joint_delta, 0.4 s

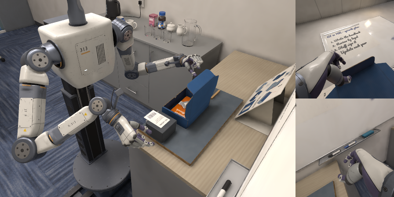R joints 28 34 -42 129 1 -74 117, 551 -86 1057, 54 66 -53, 78 -63 0, 27, tips 15 18 124, 16 76 125, 6 43 74, -10 40 66, -21 39 59. L joints -13 18 43 110 126 -56 -79, 449 402 1089, 86 -45 -26, -23 12 -97, 28, tips 15 -17 125, 15 -76 125, 7 -43 75, -10 -40 66, -22 -39 60. Torso joints 755. Camera 886 -476 1663, -52 58 -63, 74 67 1

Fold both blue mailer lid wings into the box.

R500500500500500500500499t500500500i500500500m501500500r500500500l499500500 L500500500500500500500499t500500500i500501500r500500500l500501500
